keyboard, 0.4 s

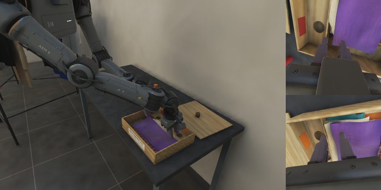R 154 576 655, 19 97 13, -81 23 -53, 28. L 42 575 826, 20 97 13, -81 24 -53, 28. Base. Camera 1402, 0 48 88, 100 -1 0

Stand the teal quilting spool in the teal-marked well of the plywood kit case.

R> a9 r23 s6 k2 j3 L> a9 r23 s6 k2 j3
